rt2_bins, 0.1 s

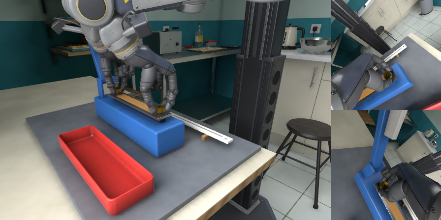R 504 -100 116, 0 0 -100, -85 -53 0, 18, tips 15 29 124, 23 63 125, 6 62 125, -10 40 61, -21 40 56. L 503 99 116, 0 0 -100, 100 -4 0, 17, tips 15 -31 124, 25 -63 126, 6 -63 125, -10 -41 63, -21 -40 57. Base. Camera 773 451 286, -59 -72 -38, -77 64 -1

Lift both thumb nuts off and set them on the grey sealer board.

0 128 129 128 128 128 165 246 128 129 128 128 128 128 128 128 128 128 128 127 128 128 128 127 128 128 128 128 164 248 128 128 128 128 129 127 128 128 128 128 128 128 128 128 128 128 128 128
